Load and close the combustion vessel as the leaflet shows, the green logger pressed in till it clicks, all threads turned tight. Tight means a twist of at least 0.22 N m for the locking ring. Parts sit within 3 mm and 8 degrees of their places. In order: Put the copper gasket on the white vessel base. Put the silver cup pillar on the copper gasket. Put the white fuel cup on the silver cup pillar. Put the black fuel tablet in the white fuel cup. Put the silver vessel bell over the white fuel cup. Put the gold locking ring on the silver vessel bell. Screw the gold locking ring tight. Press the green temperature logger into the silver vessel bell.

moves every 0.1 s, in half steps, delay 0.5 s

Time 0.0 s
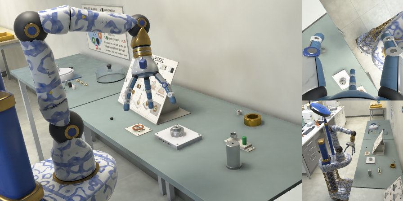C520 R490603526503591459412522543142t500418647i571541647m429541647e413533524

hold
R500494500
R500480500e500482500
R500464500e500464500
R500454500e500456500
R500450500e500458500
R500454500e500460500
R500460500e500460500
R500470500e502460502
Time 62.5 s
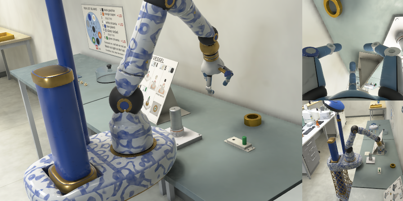C520 R558628618511593535401511501060t500462640i533519640m467519640e509525543

R545500492489496487500e495506535
R540496493491496487500e493504531
R532494495493496489500e492504525
R524494496493496491500e494504519
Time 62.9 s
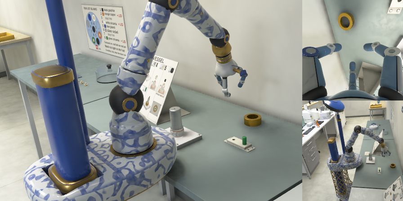C520 R572632616519594528403522494060t500462640i533519640m467519640e511527552

R516496499495498492500e495502512
R508498499e497500506
hold
hold
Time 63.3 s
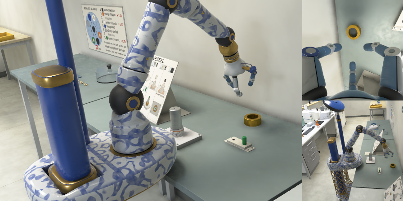C520 R581632615527594523405530489060t500462640i533519640m467519640e510529559

R506528505500500498500i501500501m499501501
R515560511t500495506i506503507m494503507
R523578516495500506500t500489506i511506506m490506506
R526580518489500515500t500489505m491505505
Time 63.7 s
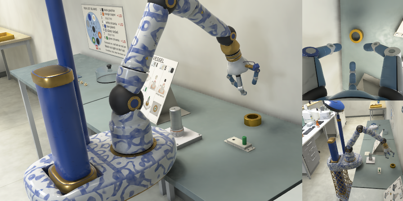C520 R584631614529593521406532487060t500462640i533519640m467519640e510529561

R523568516484500523500t500492502
R519554512480500528500
R515540511482500526500
R513530509486500521500
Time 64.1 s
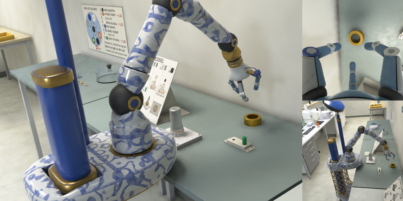C520 R587642617528594519406531486073t500457645i539522645m461522645e516535565

R508520505489500515500
R504514504493500509500
R502506502496500504500
hold
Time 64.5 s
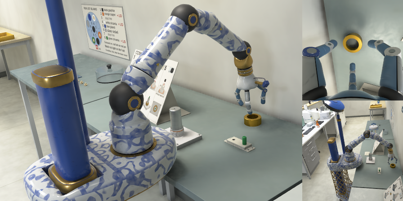C520 R591655619509599506402510484085t500449647i544525646m456525647e529551573

R500500500
hold
hold
hold
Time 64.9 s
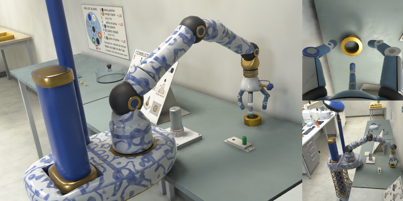C520 R592658620500600500401500483085t500449647i544525646m456525647e533559576

hold
R500516504
R501532508
R499536508
R498532504t500503500i497498501m502499500
R500526500t500505500i495497501m504498500
R500516500i496497500
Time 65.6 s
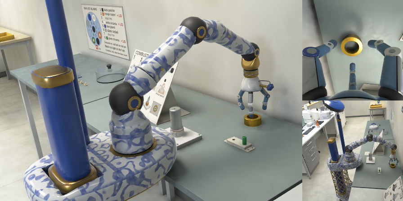C520 R592660620500600500401500483085t500449647i544525646m456525647e534560577

R500508500t500505500i496497499m504498500
Rt500505498i495497496m504498498
Rt500505497i496498496m504497497
Rt500505495i499500500m504498496
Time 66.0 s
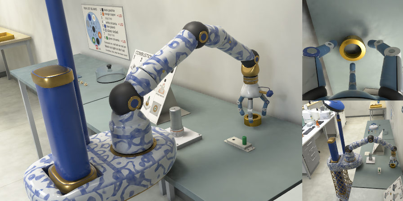C520 R592667622500600500401500483081t500451647i542524647m457524647e535564578

Rt500502498m505497494
Rt500503501i494496499m505497500
Rt500509500i485491495m511493499
Rt500516497i478487491m518490497
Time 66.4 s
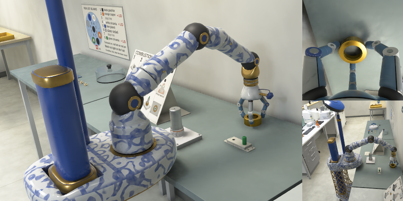C520 R592668621500600500401500483070t500457645i537521644m463522645e535565578

R498498498t500517496i478487492m520489495
R492484497502498498500e486476499
R484468495505494492500
R469458493511490485500
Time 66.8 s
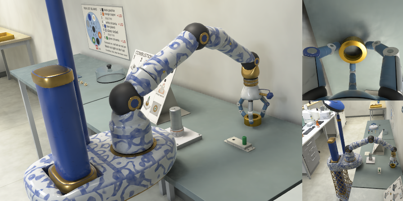C520 R592668622500600500401500483067t500459644i537521644m464520643e535565578

R455458486514486479500
R446458483516482477500
R440458483516480477500e448422450
R436458481514478475500e447430448
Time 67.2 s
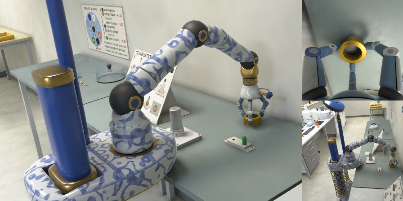C520 R590665621503600502402504481065t500459645i536521644m465520644e533559578

R428454482512476477500e438434455
R420450481508474481500e430438458
R414448477503472484500e424444456
R412446477499472488500e424452452
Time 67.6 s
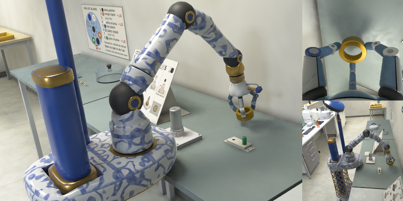C520 R579657618520597516408524471065t500459645i535521644m465520644e521541569

R410446478495470492500e425458446
R412448477492470495500e433466440
R416452479488472499500e437474441
R443468487490480501500i480486492
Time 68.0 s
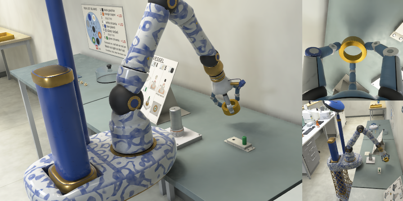C520 R562646614532591528421542456065t500460645i535521644m465520644e505526559

R469484495492488503500
R482492498494492504500
R482492498494494504500
R480490498496494504500
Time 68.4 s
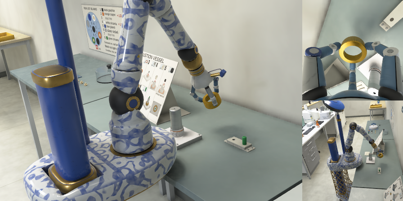C520 R543634609530590530435543437065t500460645i535521644m465520644e489518547

R482490498496494502500
R484490495496494502500e491500489
R482490496496494502500e497500484
R480490496494492503500e495498486
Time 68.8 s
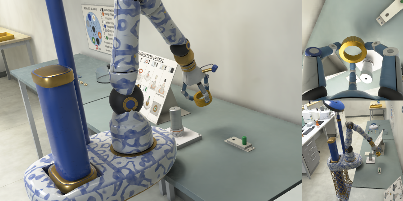C520 R537632607527592528439539431065t500460645i536521644m465521644e484517544

R469490495491490507500e499500486
R457490494485486509500e508500479
R453490492483484511500e520502474
R447494492481482514500e531504481
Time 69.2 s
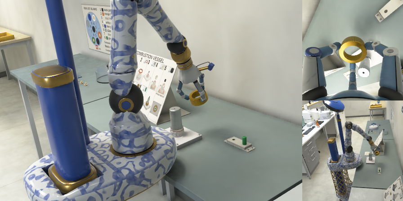C520 R533630607524593526442536427065t500460645i536521644m465521644e482517542

R441500493477482516500e541506490
R445506495477482518500e552510500
R455508496481486516500e558514503
R468508497485490511500e550514504
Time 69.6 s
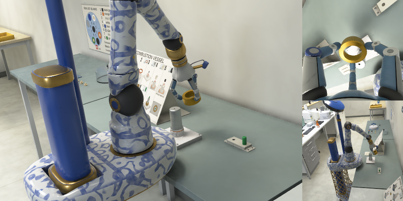C520 R524628605517597519448525418065t500459645i536521644m465520644e482517538

R482504498491494507500e538512503
R490500499496496504500e526508498
Re518506496
R498498500
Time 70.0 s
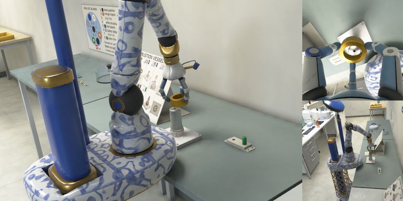C520 R512630603504600504457505410065t500459645i536520644m465520644e492518537

hold
hold
hold
hold
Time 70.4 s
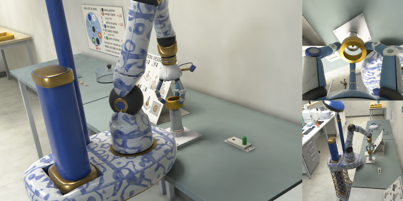C520 R510630602500600500460500408065t500459645i536520644m465520644e499520537

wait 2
R500508498504500502500e515506491
R500518496508500505500e529510483
R502526496e533514491
R500532498e538516503
R500530500e533516509
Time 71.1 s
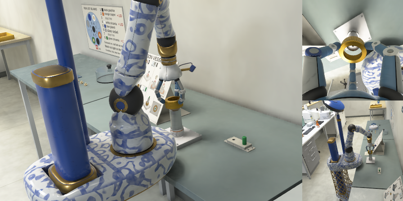C520 R510630603500600500460500408065t500459645i536520644m465520644e499520537

R500528500e525512512
R498536500
R498546500
R500550500t500517495m518488494
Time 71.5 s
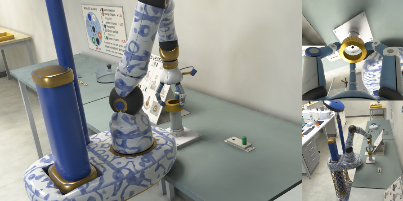C520 R510636602498600504460503408065t500459645i536520644m465520644e507524536

R500550498
R500542498
R500530500
R500518500
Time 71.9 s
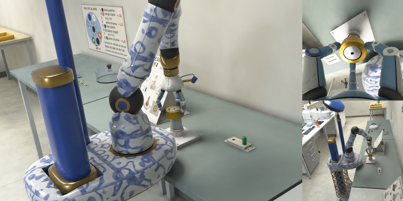C520 R509644602498600504460502408065t500459645i536520644m465520644e513527540

R500510500
R500504500
Rm517490495
hold
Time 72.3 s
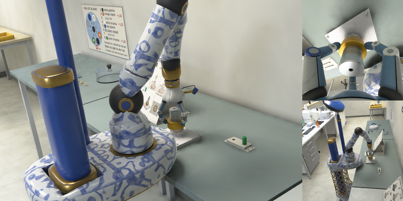C520 R510655602498600504460502408065t500459645i536520644m465520644e518531547

hold
R498498498502522500500
R498498500502548500500
R498498500500574500500
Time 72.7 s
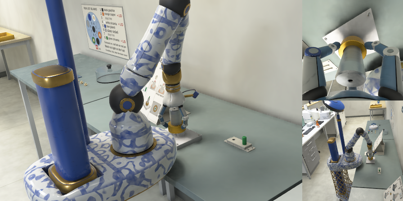C520 R510657602498600504460503408065t500458645i536520644m466519644e518531549

R498498500500596500500
R498498500500604500500
R498498500500606500500
R498498500500606500500
R498498500500606500500
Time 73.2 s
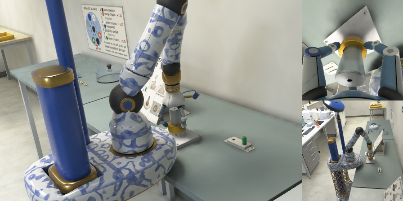C520 R510657602499600505439503421065t500458645i536519643m466520644e514529551

R498498500500606500500
R498496500502606500500
R500496500502608500500
R500498500500608502500
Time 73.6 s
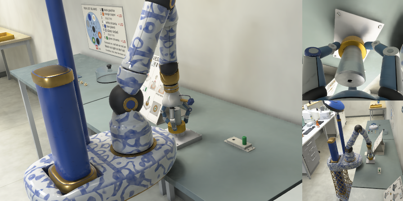C520 R510657602503600504401503488065t500458645i536519643m465519644e505526557

R498498500500606502500i481487493m518489494
R498496498500604500500
R498496498500606500500
R500498498502606502500
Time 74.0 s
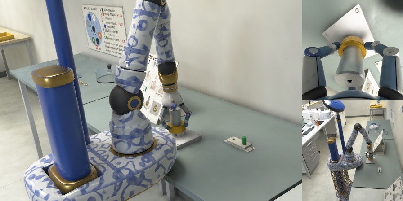C520 R510657602505600501423503564065t500458645i535519643m465519645e499525561

R500498498502606502500
R500496498500606500500
R498496498500604500500
R498498498502604502500
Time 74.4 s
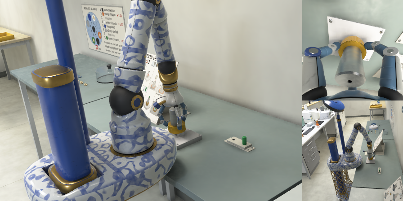C520 R510658602504600497495503600065t500459645i535520643m464519645e495525565

R498498498502606502500
R498496498502606500500
R498496498502606500500
R498496498502604502500
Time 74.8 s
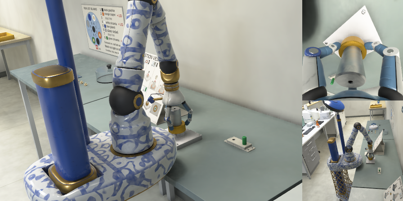C520 R510658602501600495569503572065t500459645i535520643m465520645e492525567

R498496498502604502500
R498498498500606500500i480485492m518487494
R498496498500606500500
R498496498502604500500
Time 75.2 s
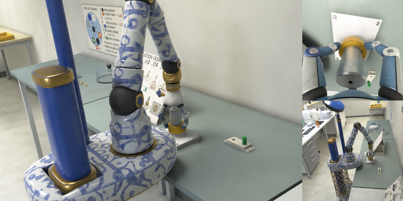C520 R510658602497600497600503499065t500459645i536521644m465520645e490525569

R498496500502604500500
R498496500502606500500
R498496500502606500500i479487492m516487495
R500498500502602500500t500513497i483490495m512490497
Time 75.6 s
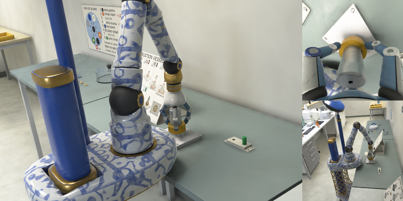C520 R510658602495600499568503427065t500459645i537520644m466521645e487525570

R500498500502582500500t500505499i494497499m504497499
R498498500500558500500t500500501i501500501m500501501
R500498500500530500500t500499502i501500502m499501502
R500498498500510498500t500499501i501501502
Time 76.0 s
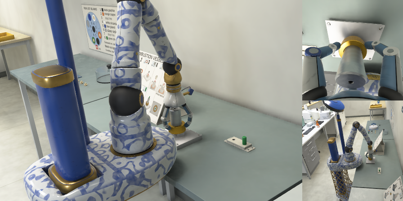C520 R509658602496600503493503400065t500459645i537519644m466520645e482525571

Rt500498501i501501502m498501501
Rt500495500i504503501m496502500
Rt500494500m495502500
Rt500496500i502503500
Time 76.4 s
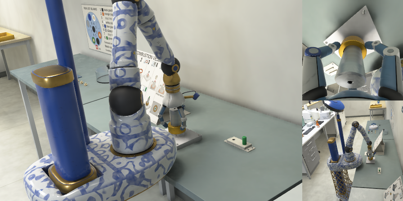C520 R509658602498600504442503419069t500457646i538520645m465521645e479525573

R500500500500496500500m497501500
R500500500500478500500m498501500
R500500500500454500500
R500500500498428500500
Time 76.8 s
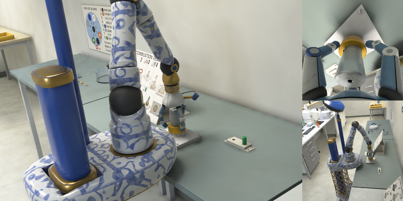C520 R509658602499600504440503420075t500454647i541522647m462523647e478525573

R502500500498406500500
R502500502498398500500
R502498502500398498500
R500498500500398498500
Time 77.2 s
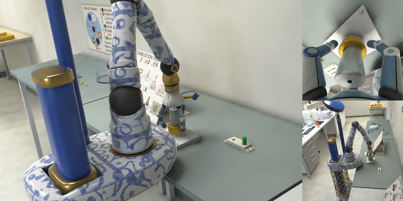C520 R509658602499600504451503413081t500451647i542524647m458524647e480525572

R500500500500396498500
R500500500498396500500
R500500500498398500500
R500500500500398498500
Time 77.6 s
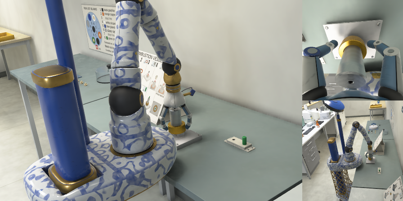C520 R510658602496600502519502402081t500451647i542524647m458524647e484525571

R500500500500398498500
R498498500500398500500
R500498500500398500500
R500500500500398500500
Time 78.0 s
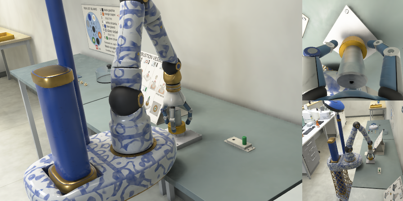C520 R510658602497600499584502446081t500451647i542524647m458524647e488525569

R500500500500398500500
R500500500500398500500
R500500500500398500500
R500500500500398500500
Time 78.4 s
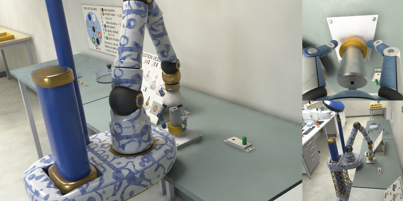C520 R509658602499600498598502522081t500451647i542524647m458524647e491525567

R498500500500396500500
R498500500500398500500
R500500500500398500500
R500500498500398500500
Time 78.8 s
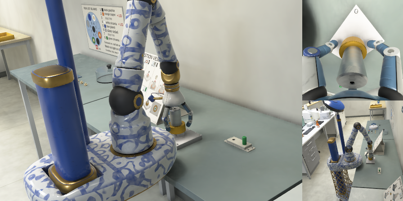C520 R510658602500600498553502585081t500451647i542524647m458524647e495525565

R500500498498398500500
R500500500498398500500
R500500500500398500500
R500500500500398500500
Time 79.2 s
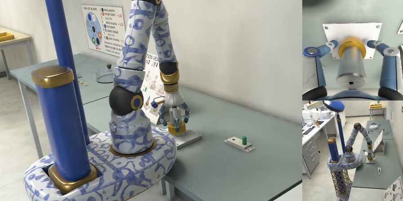C520 R509658602501600499476501597081t500451647i542524647m458524647e499525562

R500500500500398500500
R500500500498396500500
R500500498498396500500
R500500498500398500500e536514479
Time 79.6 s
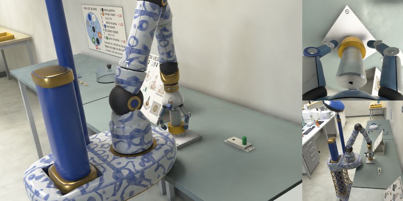C520 R509658602501600500414501551081t500451647i542524647m458524647e504526559

R500500500500402500500t500503500i498498500m502499500
R502500500500420498500t500505499i496497499m504497499
R500500500500442498500
R498500498500470500500t500505497i496498497m504498497
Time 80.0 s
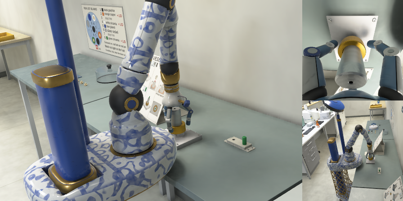C520 R509658602500600500404500473081t500451647i542524647m458524647e511528556

R500500500t500505496i494497494m506497494
Rt500501500
Ri500500501
R500498500500504500500t500508499i492495500m507496500
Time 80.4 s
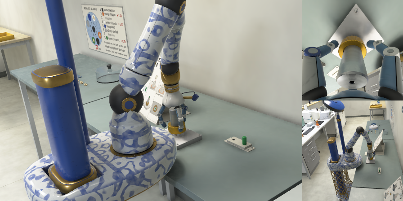C520 R510658602501600500441501419075t500454646i540522646m460523646e517531552

R500498500500522500500t500516496i484490497m513492499
R500500500500546500500t500520494i478487493m519489496
R500500500500572500500
R500500500500594500500
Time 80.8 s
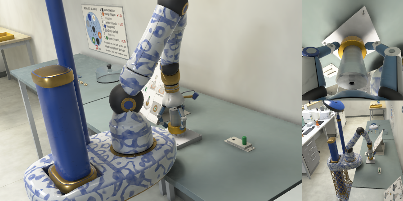C520 R510658602500600500448500414068t500456645i537521642m465520641e517531552

R500498500500602500500m518488494
R500498498500602500500
R500500498500604500500
R500500498500604500500
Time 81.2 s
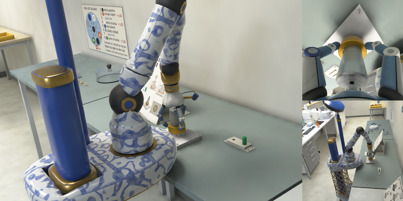C520 R510658602500600500429500430065t500458644i536520643m467520642e514530554

R500498498502602500500
R500498498500602500500
R500498498500602500500
R500498498500604500500
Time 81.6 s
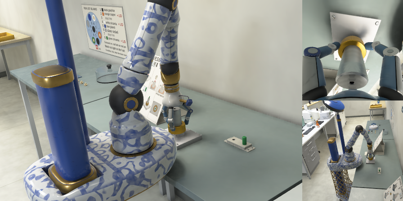C520 R510658602500600500400500500065t500458644i535521643m466520642e508527558

R498498496500604502500
R498498496500602502500i481486493
R498498496500602500500
R498498498500602500500
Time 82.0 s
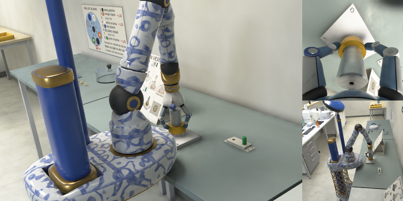C520 R510658602500600500430500572065t500458644i534521643m466520643e502526561

R498498498500604502500
R496498498502604502500
R496498498502602500500
R496498498500602500500
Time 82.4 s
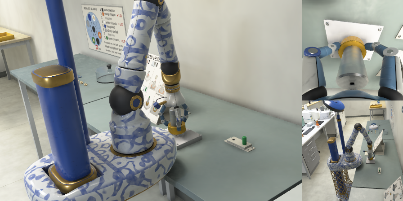C520 R510658602500600500503500600065t500458644i534521643m465520643e497525564

R496498498500602502500
R496498500502602502500
R496498500502602500500
R496498500502604500500
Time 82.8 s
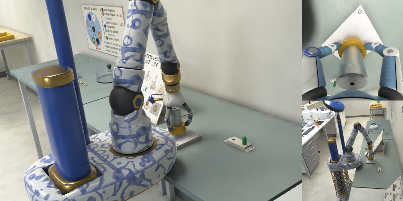C520 R510659602500600500574500567065t500459644i535521644m466520643e493524566

R498498500502602502500
R498498500502602502500
R498498502502602500500
R498498502502602500500
